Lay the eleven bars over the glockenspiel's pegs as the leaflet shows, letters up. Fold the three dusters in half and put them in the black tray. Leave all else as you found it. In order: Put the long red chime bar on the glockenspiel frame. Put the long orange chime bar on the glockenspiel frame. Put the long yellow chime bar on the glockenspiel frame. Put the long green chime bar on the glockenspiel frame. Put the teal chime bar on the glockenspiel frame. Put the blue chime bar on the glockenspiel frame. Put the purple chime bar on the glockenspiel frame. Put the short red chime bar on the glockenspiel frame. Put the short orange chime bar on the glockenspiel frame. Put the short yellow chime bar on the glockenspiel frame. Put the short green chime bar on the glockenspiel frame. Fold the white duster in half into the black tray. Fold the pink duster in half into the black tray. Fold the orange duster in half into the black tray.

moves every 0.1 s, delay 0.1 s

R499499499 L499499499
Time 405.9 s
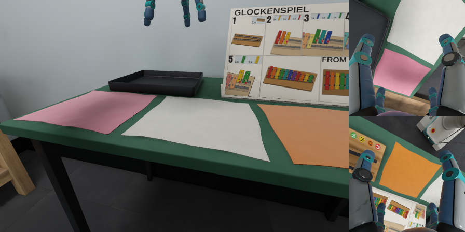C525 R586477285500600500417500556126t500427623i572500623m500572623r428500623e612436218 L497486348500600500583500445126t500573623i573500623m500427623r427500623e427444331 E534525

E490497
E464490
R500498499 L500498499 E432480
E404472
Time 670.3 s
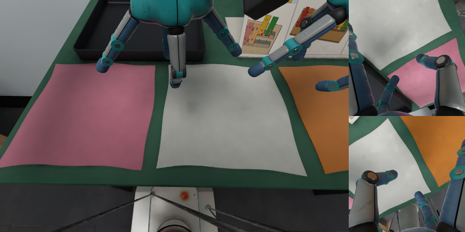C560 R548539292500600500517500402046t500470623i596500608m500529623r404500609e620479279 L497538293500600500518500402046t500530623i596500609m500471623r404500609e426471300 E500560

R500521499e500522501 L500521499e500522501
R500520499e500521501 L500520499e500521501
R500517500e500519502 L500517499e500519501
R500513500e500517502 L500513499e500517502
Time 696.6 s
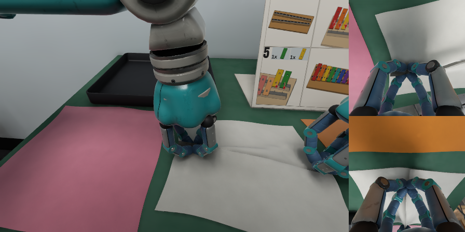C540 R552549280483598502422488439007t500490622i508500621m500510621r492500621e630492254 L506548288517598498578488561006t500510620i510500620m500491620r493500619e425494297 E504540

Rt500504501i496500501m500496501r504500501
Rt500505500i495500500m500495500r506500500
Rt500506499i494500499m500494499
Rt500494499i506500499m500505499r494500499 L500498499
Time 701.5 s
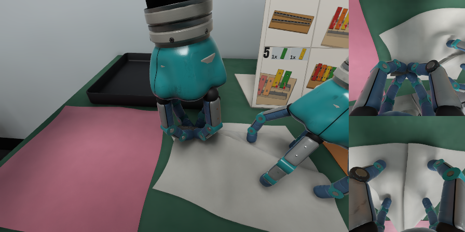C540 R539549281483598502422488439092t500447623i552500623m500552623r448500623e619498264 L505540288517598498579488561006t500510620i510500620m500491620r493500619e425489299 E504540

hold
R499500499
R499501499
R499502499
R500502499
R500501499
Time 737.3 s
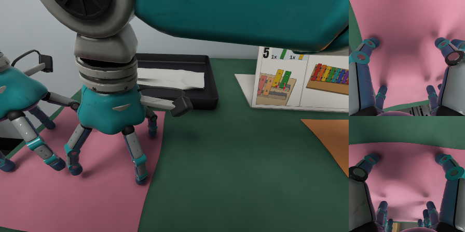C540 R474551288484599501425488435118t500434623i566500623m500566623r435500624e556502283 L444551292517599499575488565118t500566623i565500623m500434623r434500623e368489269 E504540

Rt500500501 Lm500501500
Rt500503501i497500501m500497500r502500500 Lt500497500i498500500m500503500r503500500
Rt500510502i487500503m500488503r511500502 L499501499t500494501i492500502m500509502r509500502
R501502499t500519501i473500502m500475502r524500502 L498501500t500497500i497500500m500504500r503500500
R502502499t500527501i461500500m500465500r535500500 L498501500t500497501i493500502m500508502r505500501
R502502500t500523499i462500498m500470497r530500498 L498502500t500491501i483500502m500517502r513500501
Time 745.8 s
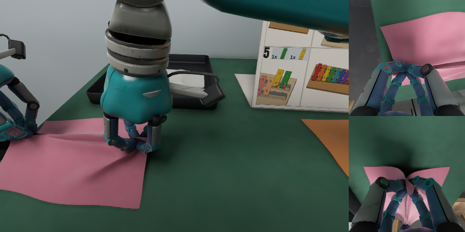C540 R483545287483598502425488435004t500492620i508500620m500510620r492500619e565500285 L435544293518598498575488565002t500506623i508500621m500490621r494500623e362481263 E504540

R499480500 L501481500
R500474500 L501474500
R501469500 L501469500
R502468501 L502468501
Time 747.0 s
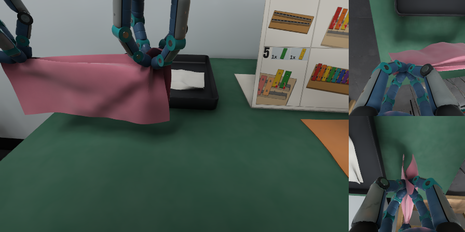C540 R492516300484598508425493435004t500492620i508500620m500510620r492500619e571483291 L445516305517598505575483564002t500506623i509500621m500490621r494500622e369471275 E504540

R518495524506500500500 L517495522506500499500
R517496524506500500500 L517496523507500499500
R516496525507500499500 L516497525507500500500
R514497526507500499500 L513497526507500500500m500523484
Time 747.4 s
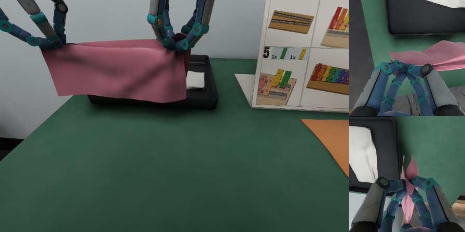C540 R499514310484598516425498434004t500492620i508500620m500510620r492500619e576481290 L452514315518597513575478562002t500506623i509500621m500490621r494500622e375472280 E504540

R512498527507500499500 L511498526507500499500
R510498528507500499500 L509499527508500499500
R508499529508500500500 L508499528508500499500
R508499529508500500500i478500484 L508499529508499499500
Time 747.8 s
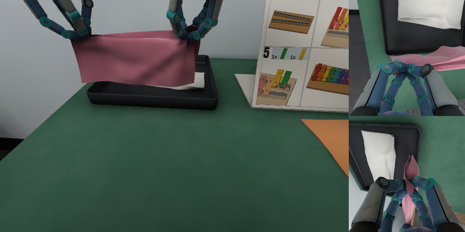C540 R504514324485595527425507434004t500492620i508500620m500510620r492500619e580479290 L457514328519595524575470559002t500506623i509500621m500490621r494500622e382474286 E504540

R508499528508500499500 L507499529508500499500
R507499528508500499500 L506499528508500500500e510499507
R506499529508500499500 L506499528509500500500
R506499529508500499500 L506500528508500499500
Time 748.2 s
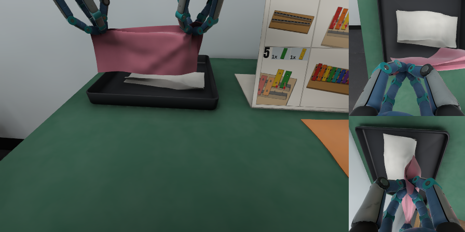C540 R507514336486592536425514435004t500492620i508500620m500510620r492500619e581478290 L460514340520592534575464556002t500506623i509500621m500491621r494500622e385474288 E504540

R505500529508500500500 L504500529508500499500
R504500529508500500500 L503500530509500499500
R504500529508500499500 L503500530509500499500
R503501529509500499500 L503501529508500499500
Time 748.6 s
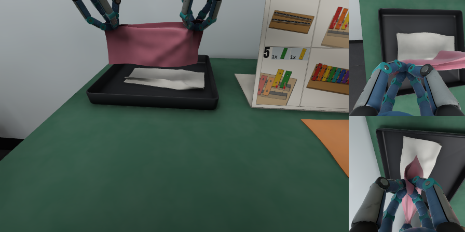C540 R509515349487587547425522437004t500492620i508500620m500510620r492500619e580478290 L461515354521587544574456551001t500505622i509500621m500491621r495500622e389476291 E504540

R502502529509500499500 L502501529508500499500r525500481
R503503529508500499500 L502503529509500500500
R503503529508500500500 L502504529509500500500
R503504529509500500500 L502505528508500499500
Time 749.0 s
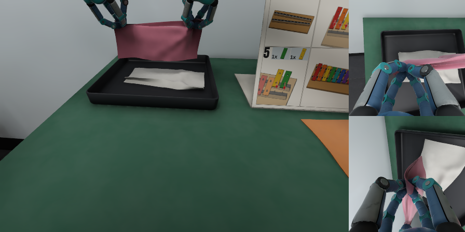C540 R510517363488581557426531441004t500492620i508500620m500510620r492500619e577478291 L463517367522581555574450545001t500505622i509500621m500491621r495500622e394478293 E504540

R503506529509500499500 L502505529508500499500
R503506528508500499500 L502506529509499499500
R503506528508500500500 L502506528509499499500
R503505524508500500500 L502506524508500500500
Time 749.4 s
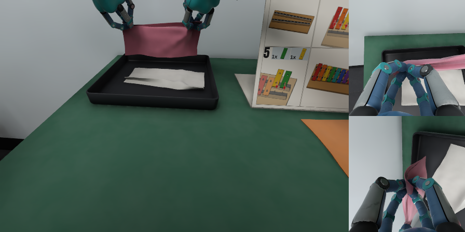C540 R511520378488573567426539445004t500492620i508500620m500510620r492500619e570480291 L464520382522573565573443538000t500505622i509500622m500491621r495500622e401482295 E504540

R502504519507500499500 L501504519506500500500
R502503514505500499500 L501502514505500500500
R501502510503500500500 L500501510
R501500505 L500500505502500500500
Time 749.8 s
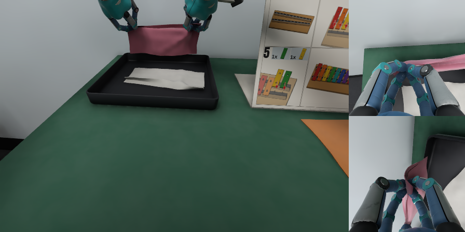C540 R512522384489568572426543448004t500492620i508500620m500509620r492500619e566481291 L464522388523568570573441534000t500505622i509500622m500491621r495500622e405484296 E504540

hold
hold
hold
hold
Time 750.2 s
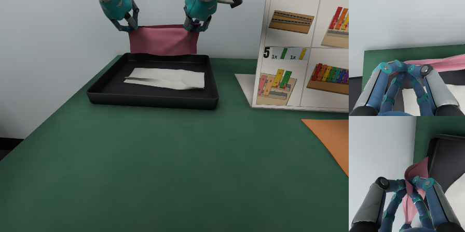C540 R512522385489568573426543448004t500492620i508500620m500509620r492500619e565481291 L464522389523567570573440533000t500505622i509500622m500491621r495500622e406484297 E504540

hold
hold
hold
hold
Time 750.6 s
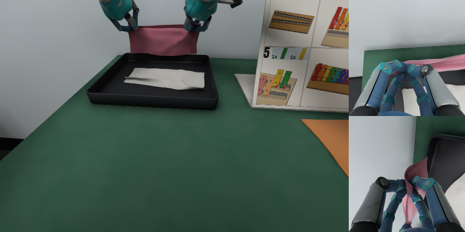C540 R512522385489568573426543448004t500492620i508500620m500509620r492500619e565481291 L464522389523567570573440533000t500505622i509500622m500491621r495500622e406484297 E504540

hold
hold
hold
hold
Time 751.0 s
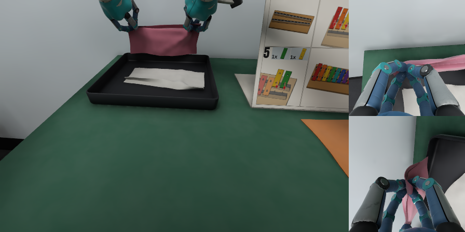C540 R512522385489568573426543448004t500492620i508500620m500510620r492500619e565481291 L464522389523567570573440534000t500505622i509500622m500491621r495500622e406484297 E504540

hold
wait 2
R499500499501500500500 L501500498
R498503499 L502503497500500499500
R499506498 L501506497
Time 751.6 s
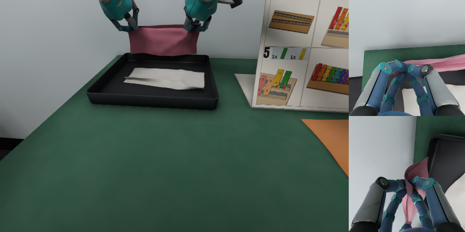C540 R512522385489567573426544449004t500492620i508500620m500509620r492500619e565481291 L464522389523567570573440534000t500505622i509500622m500491621r495500622e406484297 E504540

R499508498 L500508498
R500510498 L500511498
R500512497 L500512497
R499512494 L500511494
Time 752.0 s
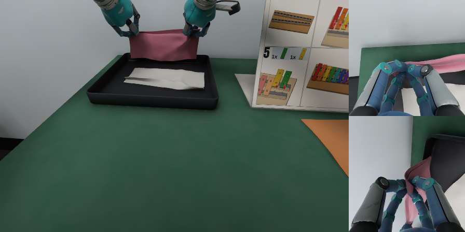C540 R512527385489567573426544449004t500492620i508500620m500509620r492500619e564484290 L465527389523567570573440534000t500505622i509500622m500491621r495500622e406487296 E504540

R498511490499500500500 L500510491499500500500
R499509488 L499509489
R500508488499500500500 L499508488499500500500
R500508488499500500500 L499508487499500500500
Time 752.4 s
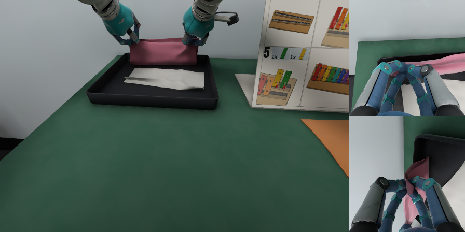C540 R511532381489568572426543448004t500492620i508500620m500509620r492500619e567488289 L465532385523568569572440534000t500505622i509500622m500491621r495500622e404490294 E504540

R499508487498500500500 L499508487498500501500
R499507487498500500500 L499508487
R499507487498500500500 L498508487498500500500
R499508487498500500500 L499507487498500500500
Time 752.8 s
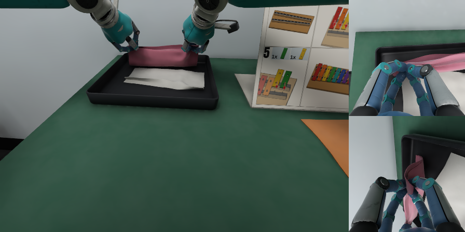C540 R511536377489570571426542447004t500492620i508500620m500509620r492500619e569490289 L464536380523570568573442536000t500505622i509500622m500491621r495500622e402492293 E504540

R499507487498500500500 L499506487498500500500
R499507487497500501500 L499508487497500500500
R499507487497500501500 L499507487497500500500
R499507487497500500500 L499507487497500500500
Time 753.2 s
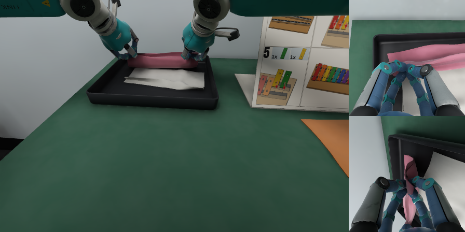C540 R510540371488573568426539445004t500492620i508500620m500509620r492500619e572493288 L464540374523572565573443538000t500505622i509500622m500491621r495500622e398494291 E504540

R499507487497500500500 L499507487497500500500
R499508487 L499507487497500501500
R499507487498500500500 L499507487497500501500
R499506489498500500500 L499506488498500500500
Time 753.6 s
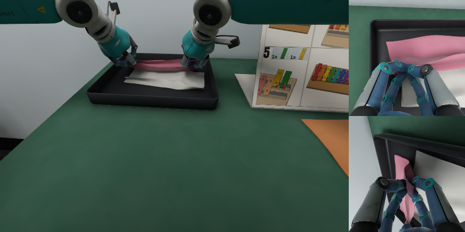C540 R510544366488575565426537444004t500492620i508500620m500510620r492500619e574494287 L463544370522575562573445540000t500505622i509500622m500491621r495500622e397495290 E504540

R499505491498500500500 L499504490
R499503493 L499503493499500500500
R500501494 L500501495
R500500496 L500500497
